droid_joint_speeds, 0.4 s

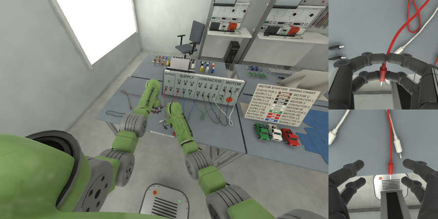R joints -31 21 26 53 138 117 -96, 543 66 909, 8 -1 -100, -5 -100 1, 67, tips 19 -41 144, 18 42 144, -18 42 144, -18 -42 144. L joints 3 24 51 17 38 -114 121, 630 229 963, 0 0 -100, -5 -100 0, 0, tips 19 12 130, 18 -2 129, -18 -12 133, -18 10 133. Torso joints 810. Base. Head 14 50. Camera 109 20 1652, 62 16 -77, 25 -97 0

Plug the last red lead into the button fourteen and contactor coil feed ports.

[-0.03, 0.11, -0.23, -0.11, 0.16, -0.41, 0.26, 0.46, 0.000, -0.004, 0.000, 0.000, 0.000, 0.000, 0.000, 0.000, 0.000, 0.000, 0.000, 0.000, 0.00, -0.01, 0.01, 0.00, 0.00, 0.00, 0.00, 1.00, 0.000, 0.000, 0.000, 0.000, 0.000, 0.000, 0.000, 0.000, 0.000, 0.000, 0.000, 0.000, 0.000, 0.000, 0.000, 0.000, 0.00, 0.00]
